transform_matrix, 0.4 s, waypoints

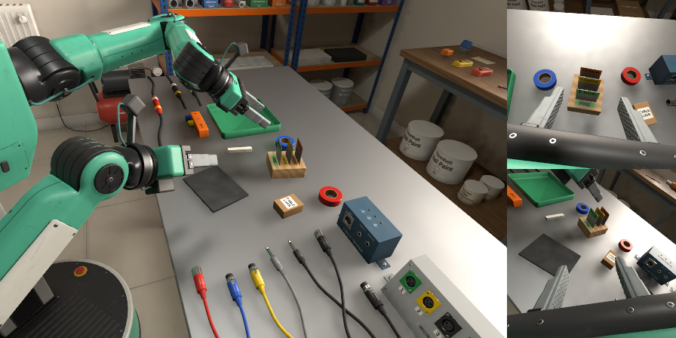R 508 235 208, 11 88 -46, 87 14 48, 62. L 496 514 182, 61 50 -62, 63 -78 0, 73. Camera 816 -135 580, -35 70 -62, 86 50 7
right matrix: -0.484 0.867 0.113 0.508 0.457 0.140 0.878 0.235 0.746 0.477 -0.465 0.208; gripper: 0.062
left matrix: 0.481 0.631 0.609 0.496 0.390 -0.776 0.495 0.514 0.785 0.000 -0.619 0.182; gripper: 0.073

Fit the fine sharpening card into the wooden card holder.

right matrix: -0.484 0.867 0.114 0.508 0.458 0.141 0.878 0.236 0.746 0.477 -0.465 0.208
left matrix: 0.486 0.623 0.613 0.495 0.386 -0.782 0.489 0.512 0.784 -0.001 -0.620 0.185
